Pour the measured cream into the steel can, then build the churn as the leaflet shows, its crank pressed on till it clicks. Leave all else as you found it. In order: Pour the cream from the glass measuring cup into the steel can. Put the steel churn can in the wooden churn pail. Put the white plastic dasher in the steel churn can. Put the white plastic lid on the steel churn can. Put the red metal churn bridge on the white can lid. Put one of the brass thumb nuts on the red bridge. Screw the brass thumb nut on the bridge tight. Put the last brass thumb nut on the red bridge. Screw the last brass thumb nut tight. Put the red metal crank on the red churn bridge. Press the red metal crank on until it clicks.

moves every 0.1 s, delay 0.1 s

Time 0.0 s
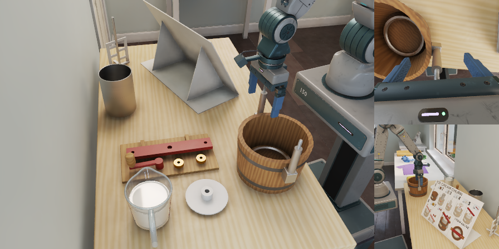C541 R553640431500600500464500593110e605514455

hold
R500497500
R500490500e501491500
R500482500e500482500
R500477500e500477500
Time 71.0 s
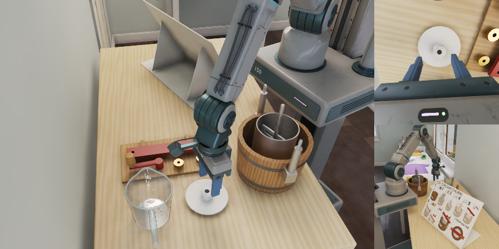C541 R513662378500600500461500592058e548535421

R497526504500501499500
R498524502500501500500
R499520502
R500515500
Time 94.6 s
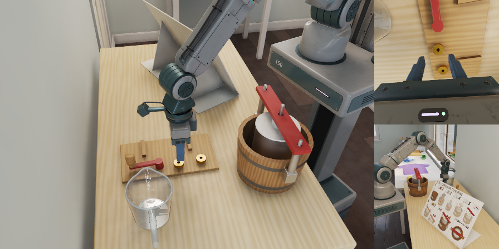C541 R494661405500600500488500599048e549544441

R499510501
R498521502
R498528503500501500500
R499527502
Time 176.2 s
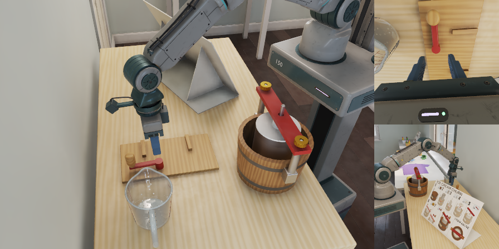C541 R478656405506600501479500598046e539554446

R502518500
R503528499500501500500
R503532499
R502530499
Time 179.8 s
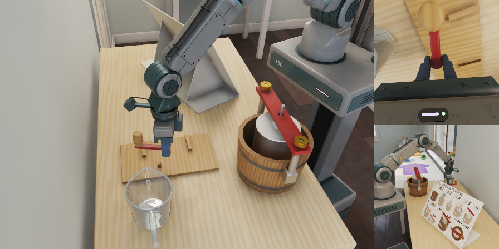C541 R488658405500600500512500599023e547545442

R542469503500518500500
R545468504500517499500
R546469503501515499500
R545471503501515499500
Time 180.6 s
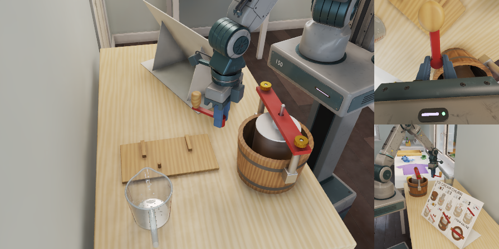C541 R523634407499600499556501583023e575519446

R541474502501519499500
R541474502501519500500
R541475502500519500500
R539476503500518500500
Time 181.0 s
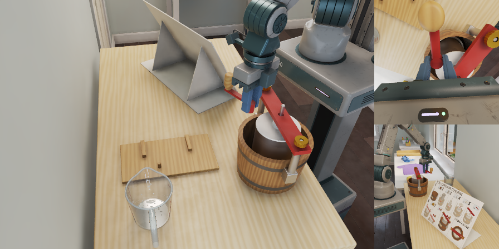C541 R543622408499600500580501561023e593508454

R535477503500516500500
R527483502500513499500
R518489502501509499500
R508494500
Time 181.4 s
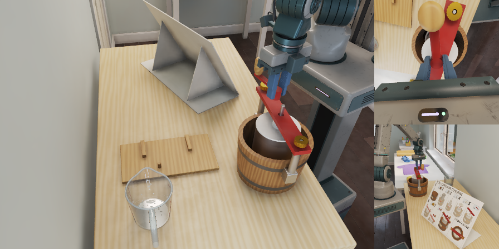C541 R555614409500600500590500544023e601503462

R502498500500501500500
R500500500
hold
R501500499
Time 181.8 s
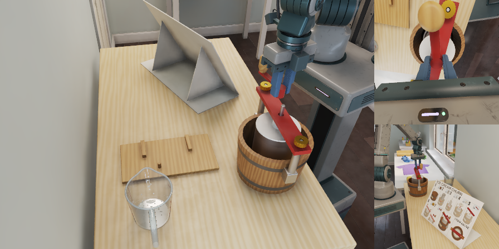C541 R555614409500600500590500543023e601503463

R504502492
R507505486
R506508487
R503509493
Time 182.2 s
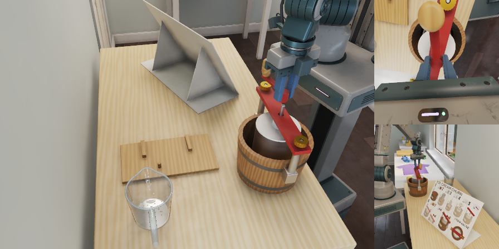C541 R557616404500600500590500543023e601504459

R501508499
R500507501
R500504500
hold
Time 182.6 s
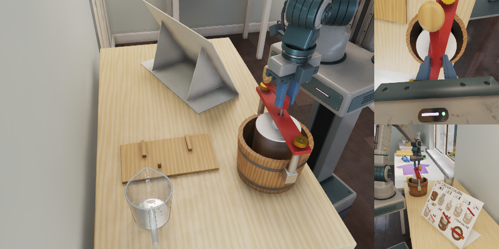C541 R558619404500600500590500543023e601505458

hold
R500503500
R500506500
R500507501
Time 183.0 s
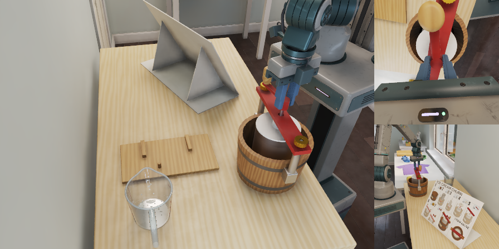C541 R558620404500600500590500543023e601505457

R500506501500500500511
hold
R500501500
hold
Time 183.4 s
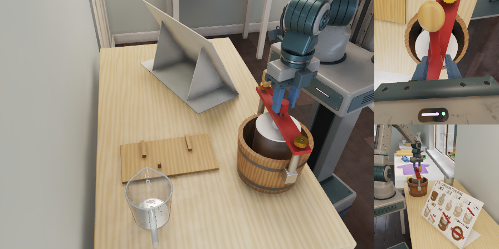C541 R558622404500600500590500543034e600506456

R500499500
R500493500
R500487500
R500485500
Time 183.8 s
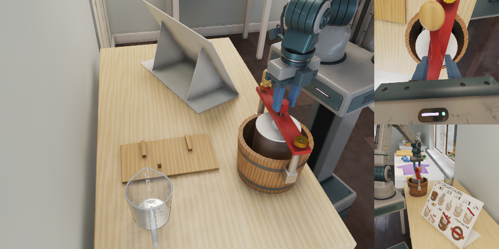C541 R558620404500600500590500543034e600506456

R500487501
hold
R500498500
R500500500
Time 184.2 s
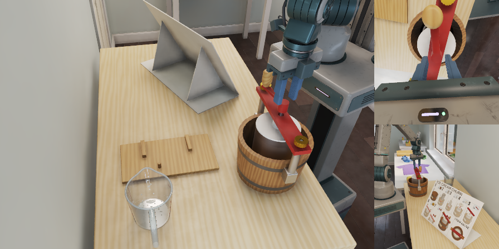C541 R558616404500600500590500543034e601504459

R500500500500500500466
hold
hold
hold
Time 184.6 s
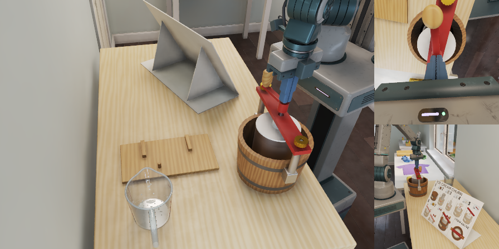C541 R558616404500600500590500543000e601504459

R500501500
R500504500
R500507500
R500506500
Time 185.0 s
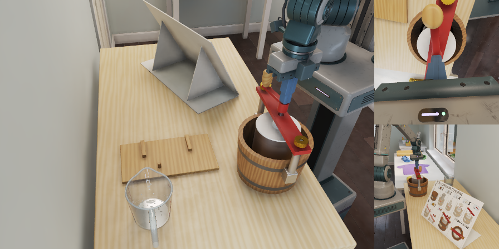C541 R558617404500600500590500543000e601504459

R500507500
R500509500
R500511500
R500513500
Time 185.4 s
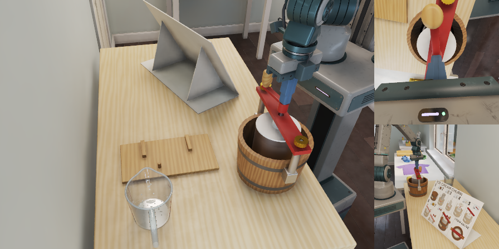C541 R558617404500600499590501543000e601505458

R500513501
hold
hold
R500503500
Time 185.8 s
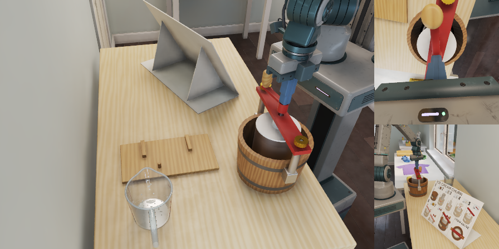C541 R558617404500600499590501543000e601505458

R500490500501500500540
R500470500
R500453502500500500540
R500449501500500500540
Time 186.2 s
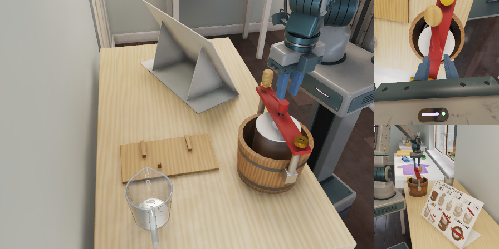C541 R558609404500600500590500543039e602503462

R500454500500500500540
R500465500500500500540
R499476501500500500530
R499488500
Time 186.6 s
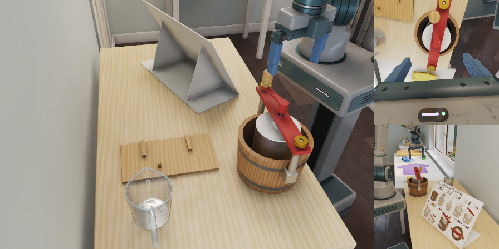C541 R558591404500600500590500543110e604500471

hold
hold
hold
hold
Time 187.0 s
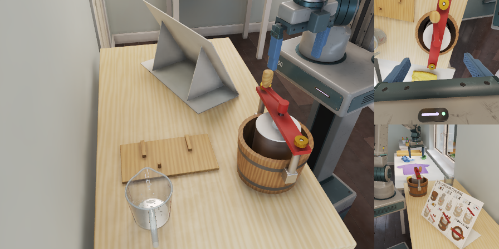C541 R558589404500600500590500543110e604500472

hold
hold
hold
hold
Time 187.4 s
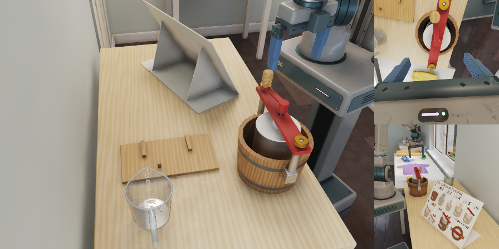C541 R558590404500600500590500543110e604500472

hold
hold
hold
hold
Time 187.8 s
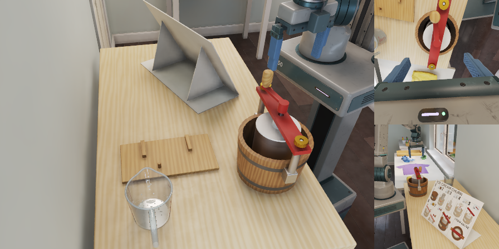C541 R558590404500600500590500543110e604500472

hold
hold
hold
hold
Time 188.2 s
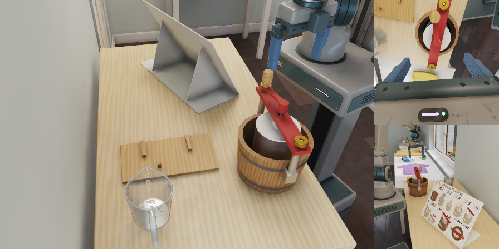C541 R558590404500600500590500543110e604500472

done
